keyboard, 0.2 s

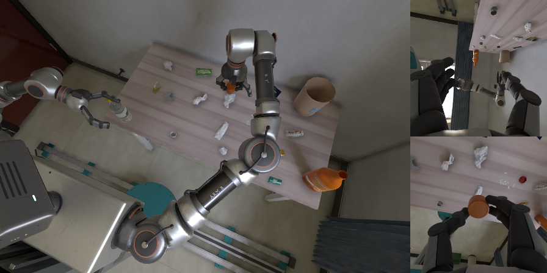R 99 696 461, 0 100 0, 100 0 -9, 31, tips 0 -25 144, 23 21 146, 0 24 146, -23 78 145. L -378 704 357, 85 48 -21, 24 0 97, 92, tips 0 55 145, 23 -54 146, 0 -54 147, -23 -54 147. Base. Camera 1005, -1 94 34, 100 1 0

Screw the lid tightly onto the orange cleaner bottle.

R> x15 B 0 -62 -1.4
